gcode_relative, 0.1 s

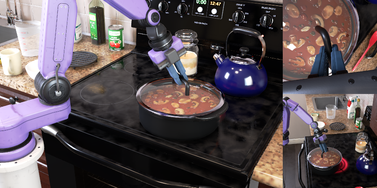R 443 -262 151, 31 -33 -89, 72 -54 45, 13. Camera -474 -714 619, 75 49 -46, 54 -84 -1

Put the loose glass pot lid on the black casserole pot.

G91 G1 X0.0 Y-0.9 Z2.0 A0.0 B0.0 C0.0 S0.0
